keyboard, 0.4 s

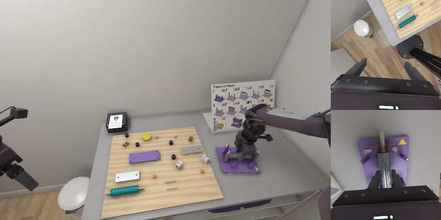R 380 688 465, 0 100 0, -1 0 -100, 32. L -385 390 204, 0 100 0, 89 0 -45, 110. Base. Camera 741, 0 64 77, 100 0 0

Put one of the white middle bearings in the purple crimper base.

R> r12 z6
